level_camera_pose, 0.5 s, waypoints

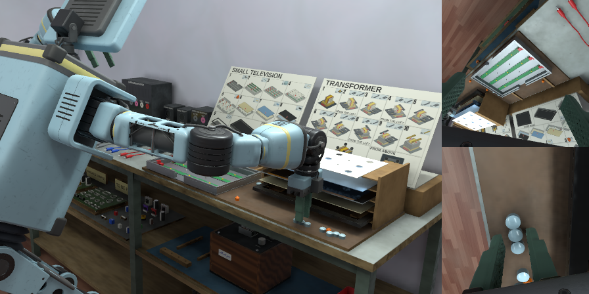R 235 517 1154, 0 100 0, 60 0 80, 26. L -415 179 1669, 44 88 -19, 24 9 97, 110. Base. Camera 1353, 1 28 96, 100 -3 0
R559629538500600500560500580026 L396545667544588481524509597110 B500500500

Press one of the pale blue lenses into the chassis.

R559633538500600500560500580026
